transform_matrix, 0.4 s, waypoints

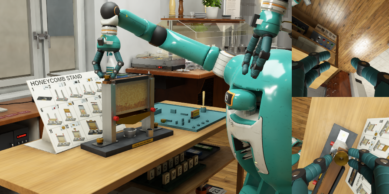R 554 -277 292, 10 10 -99, 77 -64 1, 29, tips 0 -24 146, 12 22 146, -12 22 147. L 376 324 365, 26 -10 -96, 44 90 3, 38, tips 0 28 146, 12 -27 146, -12 -27 147. Base. Camera 1004 1061 480, -41 -89 -19, -91 41 0
right matrix: 0.634 0.767 0.095 0.554 0.761 -0.641 0.100 -0.277 0.138 0.009 -0.990 0.292; gripper: 0.029; thumb: 0.000 -0.024 0.146; index: 0.012 0.022 0.146; middle: -0.012 0.022 0.147
left matrix: -0.860 0.441 0.257 0.376 0.431 0.897 -0.096 0.324 -0.273 0.028 -0.962 0.365; gripper: 0.038; thumb: 0.000 0.028 0.146; index: 0.012 -0.027 0.146; middle: -0.012 -0.027 0.147
base: 0.000 0.000 0.000

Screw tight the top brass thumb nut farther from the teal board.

right matrix: -0.116 0.989 0.096 0.554 0.989 0.107 0.101 -0.278 0.089 0.106 -0.990 0.291; gripper: 0.019; thumb: 0.000 -0.019 0.146; index: 0.012 0.019 0.146; middle: -0.012 0.017 0.147
